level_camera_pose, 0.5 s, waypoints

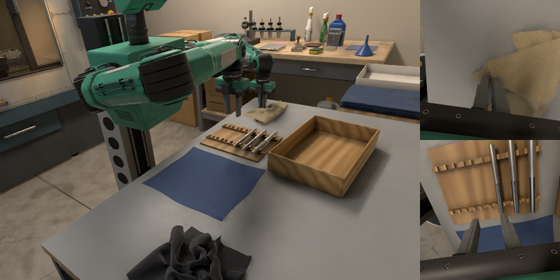R 58 376 892, 0 100 -1, 80 0 -61, 34. L 222 499 1234, 1 100 0, 82 -1 -57, 7. Base. Camera 514, -3 48 88, 100 6 0
R514594473500600499580500439034 L555625559501600500582499443007 B500500500

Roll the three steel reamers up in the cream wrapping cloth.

R515594473 L556624558501600500582499443002
